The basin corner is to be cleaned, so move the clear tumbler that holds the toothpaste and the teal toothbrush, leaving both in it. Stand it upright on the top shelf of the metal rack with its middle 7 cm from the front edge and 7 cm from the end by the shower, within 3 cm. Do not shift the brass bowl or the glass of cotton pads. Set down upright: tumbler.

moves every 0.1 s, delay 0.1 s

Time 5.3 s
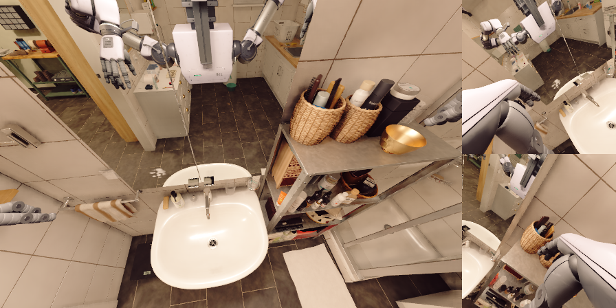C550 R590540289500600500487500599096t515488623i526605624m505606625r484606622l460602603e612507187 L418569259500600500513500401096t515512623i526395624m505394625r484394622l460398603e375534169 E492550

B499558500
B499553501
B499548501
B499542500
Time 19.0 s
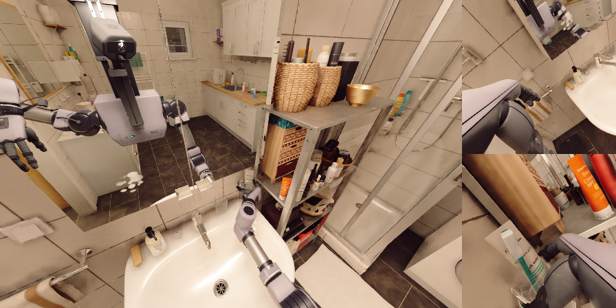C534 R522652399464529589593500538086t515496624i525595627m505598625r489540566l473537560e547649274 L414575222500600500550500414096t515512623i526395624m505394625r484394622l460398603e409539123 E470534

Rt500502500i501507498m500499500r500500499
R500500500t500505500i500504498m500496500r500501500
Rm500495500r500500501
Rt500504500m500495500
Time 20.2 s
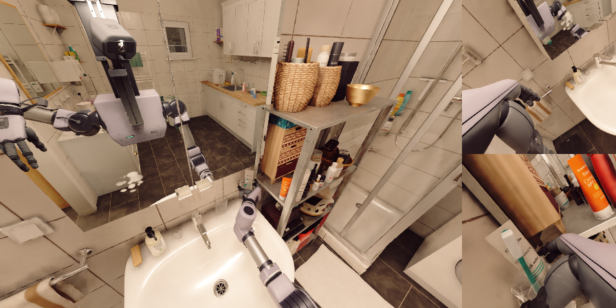C534 R522652399464529589592500538076t515503624i526603625m505584625r489540566l473537560e547649274 L414575222500600500550500414096t515512623i526395624m505394625r484394622l460398603e409539123 E470534

Rt501534496i499484504m500486497
Rt502534495i499485503m500482496r500500497l500500497
Rt501532494i499487501m500476494r500500497
Ri500490500r500500497l500500498
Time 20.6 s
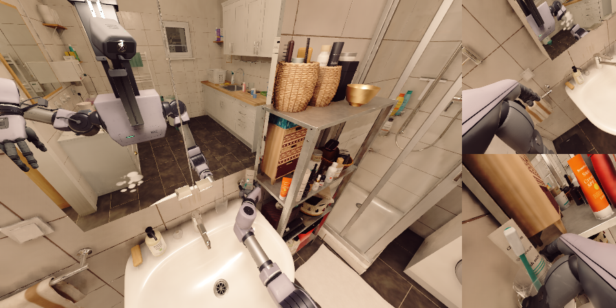C534 R522652399464529589592500538064t515510625i525592628m505586625r489540563l473537557e547649274 L414575222500600500550500414096t515512623i526395624m505394625r484394622l460398603e409539123 E470534

Rr500500497l500500498
Ri500495500r500500497l500500498
hold
R500499500t502532494i500496501r500501497l500501498
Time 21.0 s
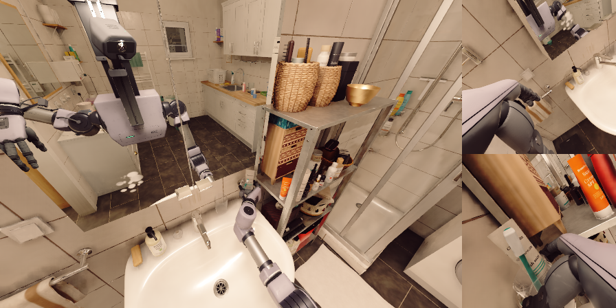C534 R522653399464529589592500538062t515510625i524588628m505586625r489540559l473537554e547649274 L414575222500600500550500414096t515512623i526395624m505394625r484394622l460398603e409539123 E470534

R500494500
R500488500
R500479500i500494500r500501499l500501498
R500473501
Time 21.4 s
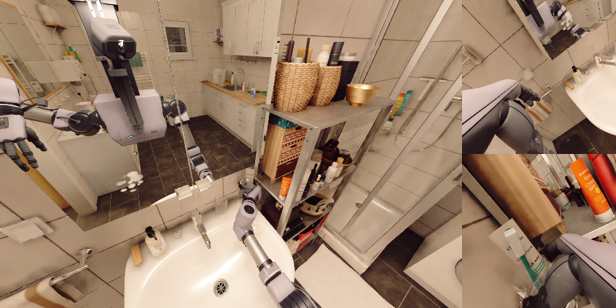C534 R522650399464529589592500538062t514510625i524589628m505586625r488541557l473538553e546649274 L414575222500600500550500414096t515512623i526395624m505394625r484394622l460398603e409539123 E470534

R500470501
R500471501
R500476500
R500482500
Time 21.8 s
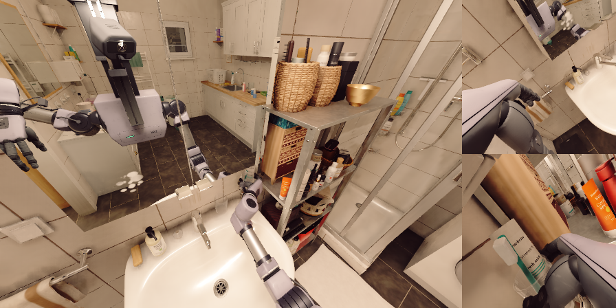C534 R522638399463529589592500538061t514510625i524588628m505586625r488542556l472539551e545648276 L414575222500600500550500414096t515512623i526395624m505394625r484394622l460398603e409539123 E470534

R501488498
R502492496
R503496492
R505498487t504532494i500496501m500476495r500501500l500501500
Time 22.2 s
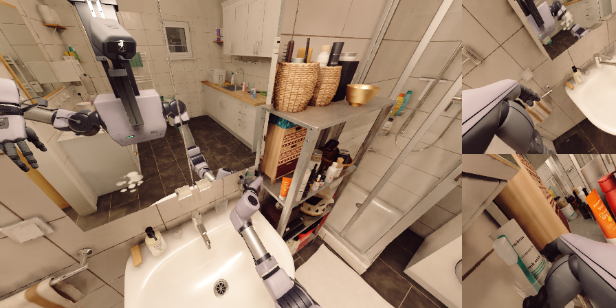C534 R522634397464529589592500538061t514510625i524588628m505586625r488542556l472539551e545648275 L414575222500600500550500414096t515512623i526395624m505394625r484394622l460398603e409539123 E470534

R509499478
R513499470
R517500460
R519499453500501500500
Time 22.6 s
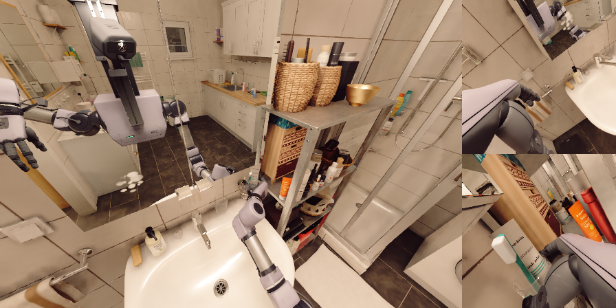C534 R526633388463529589592500538062t515510625i524589628m505586625r488543556l472540551e548652269 L414575222500600500550500414096t515512623i526395624m505394625r484394622l460398603e409539123 E470534

R521499448500502500500
R521499446500502500500
R521499447500503500500
R521499447500503500500
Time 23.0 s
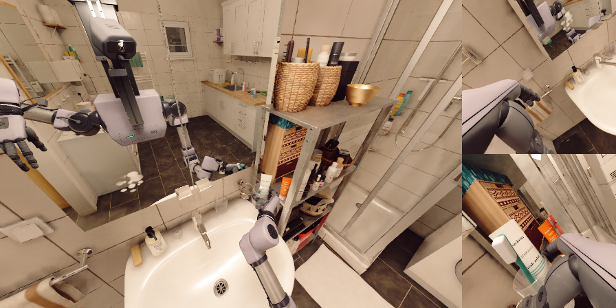C534 R535633366465529589593500536062t515510625i524589628m505586625r488543556l472540551e554660252 L414575222500600500550500414096t515512623i526395624m505394625r484394622l460398603e409539123 E470534

R521499446500503500500
R520499448501503500500
R517499456501503500500
R513499465500503500500
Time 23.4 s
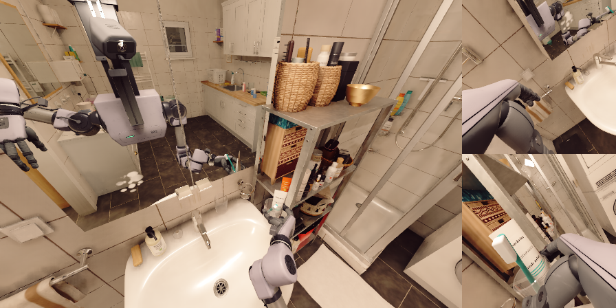C534 R543633345469529591595500532062t515510625i524589628m505586625r488543556l472540551e557663231 L414575222500600500550500414096t515512623i526395624m505394625r484394622l460398603e409539123 E470534

R509499475
R506500483
R504500492
hold
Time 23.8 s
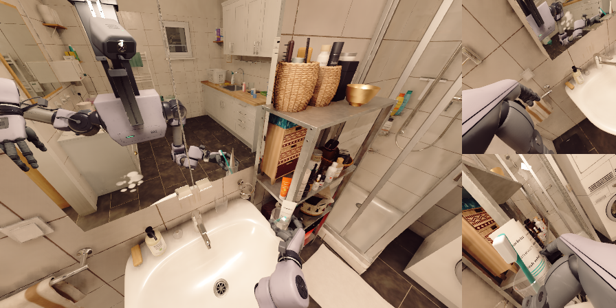C534 R547633335471529591595500530062t515510625i524589628m505586625r488543556l472540551e557662218 L414575222500600500550500414096t515512623i526395624m505394625r484394622l460398603e409539123 E470534

R500499500
hold
hold
B498496500
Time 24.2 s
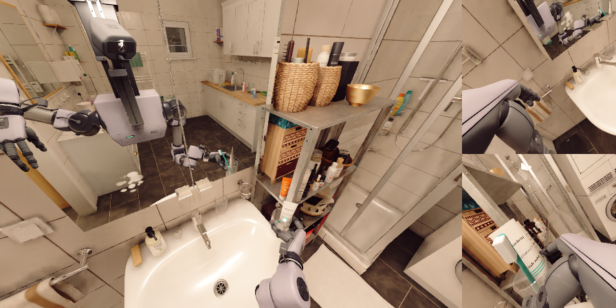C534 R547633334471529591595500530062t515510625i524589628m505586625r488543556l472540551e557662217 L414575222500600500550500414096t515512623i526395624m505394625r484394622l460398603e409539123 E470534

B496489500
B492481500
B489474500
B486467500
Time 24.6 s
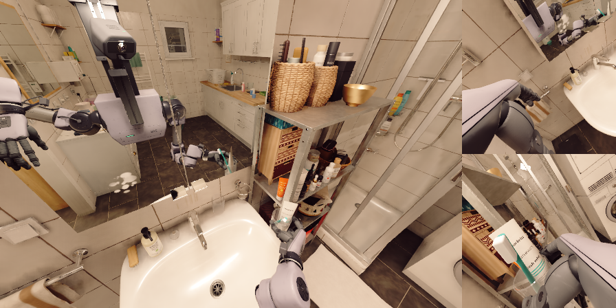C534 R547633334471529591595500530062t515510625i524589628m505586625r488543556l472540551e556662217 L414575222500600500550500414096t515512623i526395624m505394625r484394622l460398603e407539122 E470534

B483459500
B481453500
B479448500
B476443500
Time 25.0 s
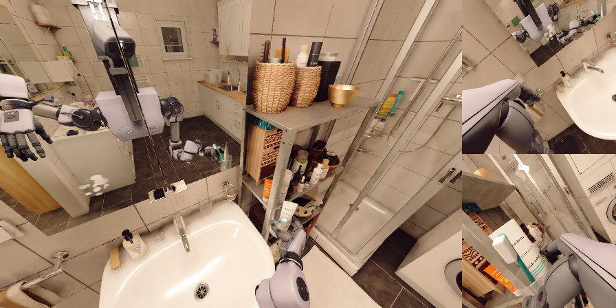C534 R547633334471529591595500530062t515510625i524589628m505586625r488543556l472540551e554662217 L414575222500600500550500414096t515512623i526395624m505394625r484394622l460398603e406539122 E470534

B474439500
B473435500
Ri501495501 B472432500
Ri501495501 B472432499
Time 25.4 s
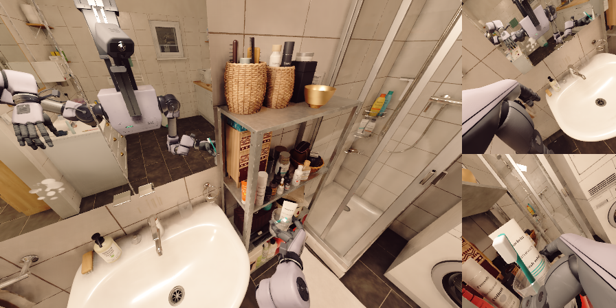C534 R547633334471529591595500530062t515510625i524590628m505586625r488543556l472540551e553662217 L414575222500600500550500414096t515512623i526395624m505394625r484394622l460398603e405539122 E470534

Ri501494500 B471430499
Ri501493500 B471431500
Ri501494500 B471431500
Ri501496501 B473435500
